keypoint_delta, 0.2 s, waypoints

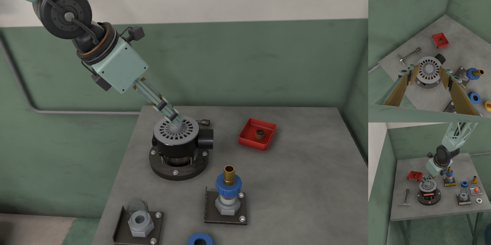R -72 439 624, 45 85 27, 51 0 -86, 69. Camera 1426, -4 61 79, 100 6 0

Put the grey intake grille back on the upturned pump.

R483452490487501518510501481
